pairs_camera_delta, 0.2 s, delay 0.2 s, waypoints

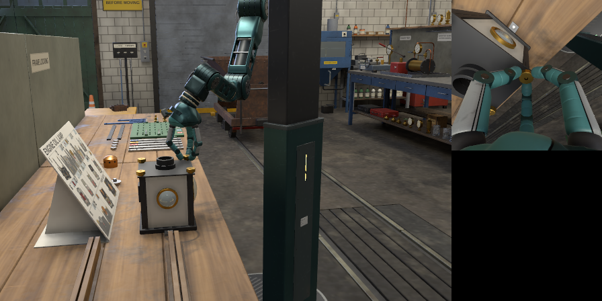R -119 13 1376, 2 97 23, 94 -10 32, 20, tips 0 -19 152, 15 9 151, -16 10 152. Base. Camera 517, -1 -97 -23

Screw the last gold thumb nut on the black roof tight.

position x=-1 y=-1 z=-1 rotation rx=+1.1 ry=+53.3 rz=+12.7 grip=-15 thumb thumb_x=+0 thumb_y=+13 thumb_z=-6 index index_x=-15 index_y=-8 index_z=-8 middle middle_x=+17 middle_y=-10 middle_z=-10 | base forward=+0 left=+0 turn_left=+0.1
